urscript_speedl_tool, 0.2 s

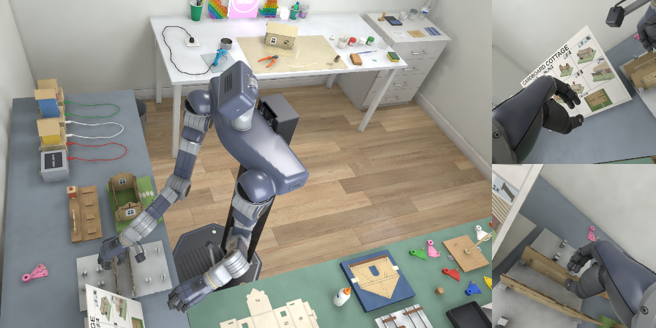R -261 1311 618, 0 100 0, -94 0 -33, 18, tips 15 30 124, 24 63 125, 6 63 125, -10 40 66, -21 39 60. L -16 1216 460, -30 94 -16, 82 34 45, 18, tips 15 -30 125, 23 -63 125, 6 -63 126, -9 -40 65, -22 -39 60. Base. Camera 2147, 13 74 66, 99 -17 0

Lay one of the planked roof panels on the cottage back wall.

speedl(in_tool([0.000, 0.000, 0.057, 0.00, 0.00, 0.00]), a=5) # right
rq_move(208) # right
set_thumb([0.000, 0.000, 0.000]) # right
set_index([0.000, 0.000, 0.000]) # right
set_middle([0.000, 0.000, 0.000]) # right
set_ring([0.000, 0.000, 0.000]) # right
set_little([0.000, 0.000, 0.000]) # right
speedl(in_tool([0.000, 0.000, 0.000, 0.00, 0.00, 0.00]), a=5) # left
rq_move(205) # left
set_thumb([0.000, 0.000, 0.000]) # left
set_index([0.000, 0.000, 0.000]) # left
set_middle([0.000, 0.000, 0.000]) # left
set_ring([0.000, 0.000, 0.000]) # left
set_little([0.000, 0.000, 0.000]) # left
set_base([0.000, 0.000, 0.00])
